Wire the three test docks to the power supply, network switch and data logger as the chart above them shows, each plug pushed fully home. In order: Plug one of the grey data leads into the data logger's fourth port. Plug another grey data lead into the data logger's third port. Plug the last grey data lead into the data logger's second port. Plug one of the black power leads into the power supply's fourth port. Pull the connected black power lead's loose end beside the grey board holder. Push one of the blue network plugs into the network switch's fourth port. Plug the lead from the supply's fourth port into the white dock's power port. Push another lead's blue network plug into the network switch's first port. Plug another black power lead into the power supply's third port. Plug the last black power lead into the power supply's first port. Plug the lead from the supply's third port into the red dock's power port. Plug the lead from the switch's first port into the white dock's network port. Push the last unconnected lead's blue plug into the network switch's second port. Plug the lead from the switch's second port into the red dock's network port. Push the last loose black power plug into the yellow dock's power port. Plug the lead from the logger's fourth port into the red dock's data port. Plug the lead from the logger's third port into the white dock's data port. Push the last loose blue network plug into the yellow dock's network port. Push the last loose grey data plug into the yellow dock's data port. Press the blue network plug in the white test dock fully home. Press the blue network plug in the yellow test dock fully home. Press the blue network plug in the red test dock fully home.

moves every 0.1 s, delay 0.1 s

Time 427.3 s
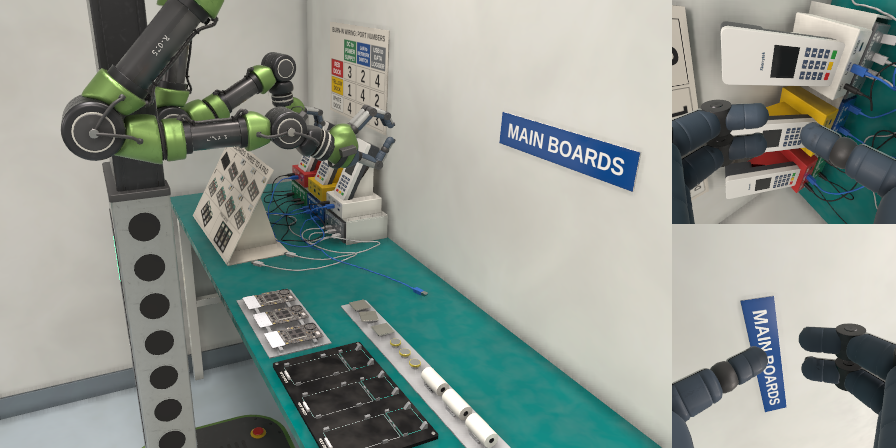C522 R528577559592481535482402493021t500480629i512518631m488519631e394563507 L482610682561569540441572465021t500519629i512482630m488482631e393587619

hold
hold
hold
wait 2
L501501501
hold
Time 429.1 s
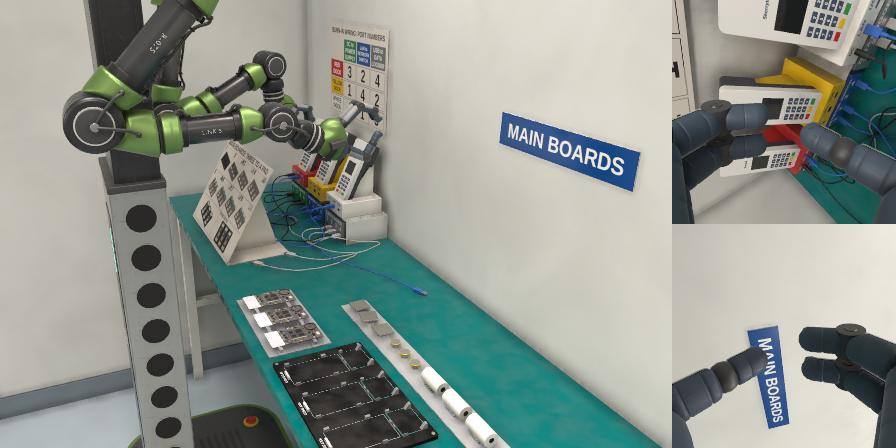C522 R521577576591481537482402492021t500480629i512518631m488519631e389563518 L472610698559569542443573461021t500519629i512482630m488482631e386587631

B495561513
B495565514
B495568514
B495569515
B495570515
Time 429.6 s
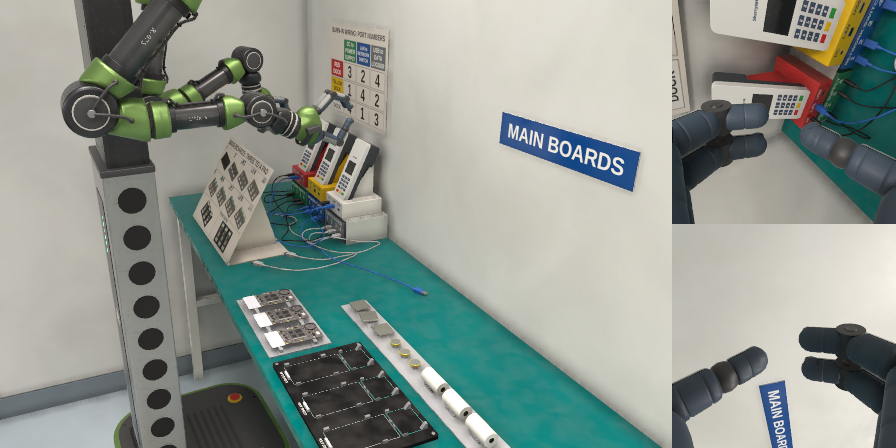C522 R505577610589481541483402492021t500480629i512518631m488519631e377563546 L451610729557569545445573458021t500519629i512482630m488482631e368587657

B495569515
B495567514
B495563513
B496559512
B496553512
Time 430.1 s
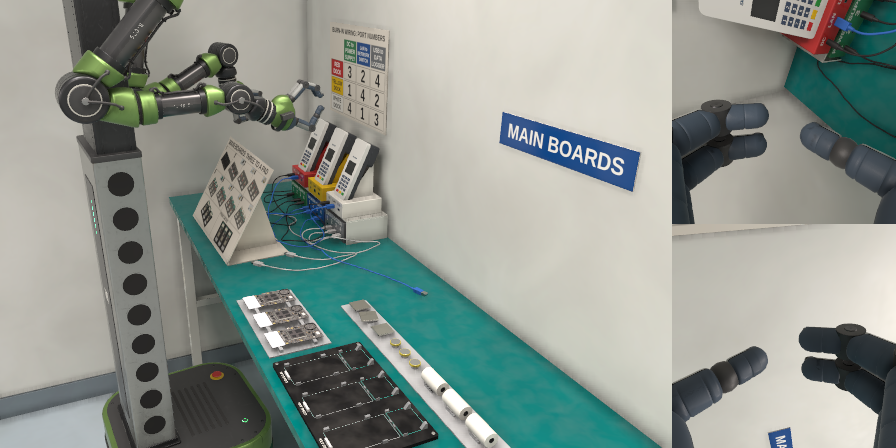C522 R489577643587481546483402491021t500480629i512518631m488519631e362563574 L429611759555569547447573456021t500519629i512482630m488482631e348587685

B497546510
B497539508
B498531506
B498522505
B499513503
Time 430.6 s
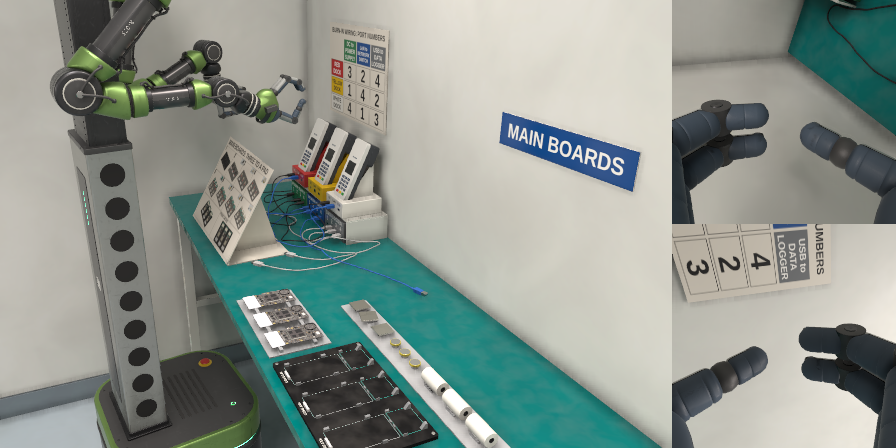C522 R475577667585481549483402491021t500480629i512518631m488519631e352563593 L411611781553569549449573454021t500519629i512482630m488482631e333587703

hold
hold
hold
hold
hold
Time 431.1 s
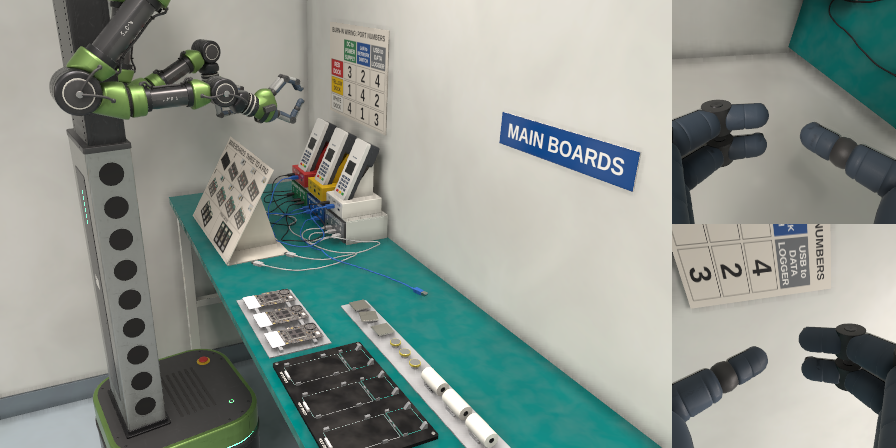C522 R474577668585481549483402490021t500480629i512518631m488519631e350563595 L410610782553569550449573454021t500519629i512482630m488482631e331587706

hold
hold
hold
hold
hold
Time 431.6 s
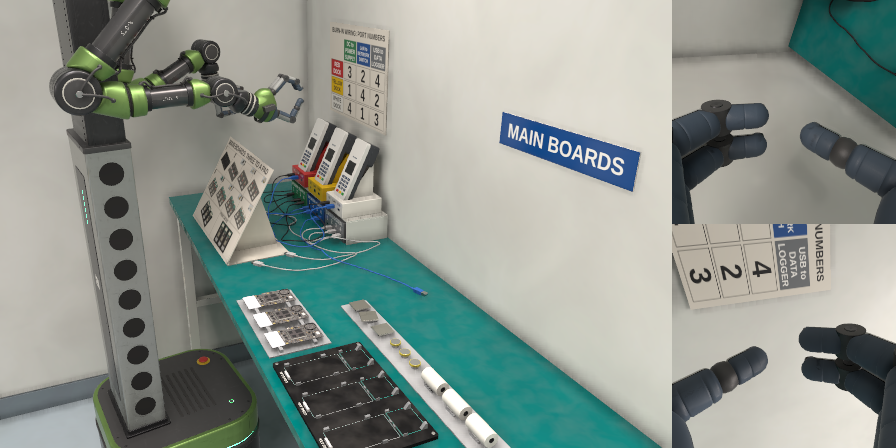C522 R474577668585481549483402490021t500480629i512518631m488519631e350563595 L410611782553569550449573454021t500519629i512482630m488482631e331587706

L498509497498487500500
L495519495495474501500
L491535492489463503500
L488546491484459504500
L487556490480458504500
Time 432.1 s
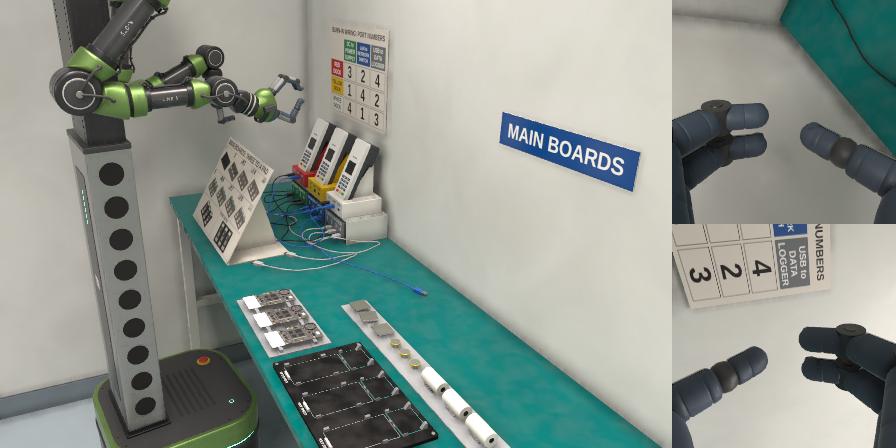C522 R474577668585481549483402490021t500480629i512518631m488519631e350563595 L409616781540572557461570440021t500519629i512482630m488482631e330587707

L486561490478458504500
L485564490476458504500
L484566490475459503500
L483567491474459502500
L483568491475459499500
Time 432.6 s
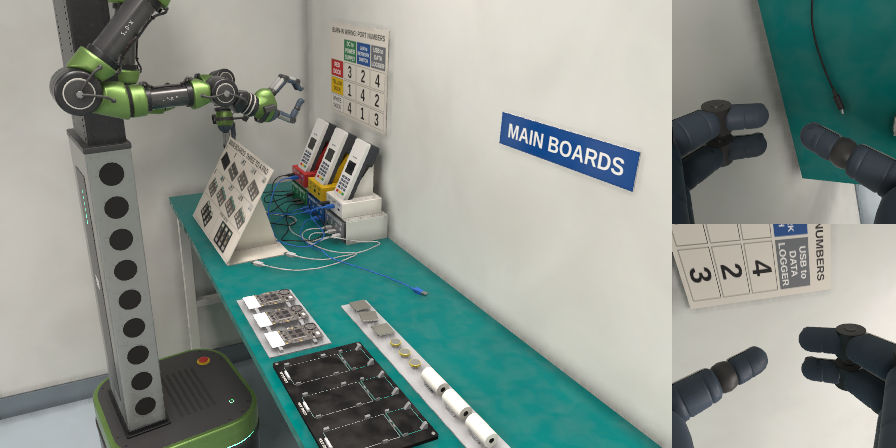C522 R474577668585481549483402490021t500480629i512518631m488519631e350563595 L401645776500591541510541409021t500519629i512482630m488482631e335589711

L484566492477460496500
L485562492480461493500
L488551494485465491500
L491539495489471491500
L494523497494481494500
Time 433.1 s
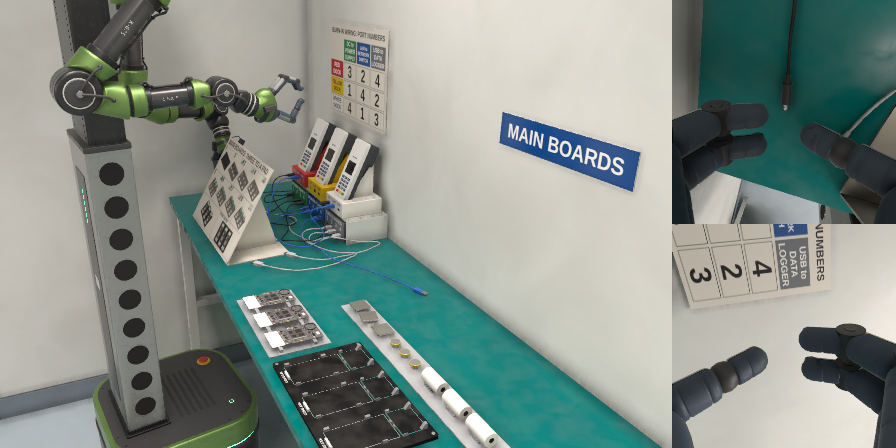C522 R474577668585481549483402490021t500480629i512518631m488519631e350563595 L395669772493599510557513419021t500519629i512482630m488482631e342590712

L497511498
hold
hold
hold
L499515503
L497531505
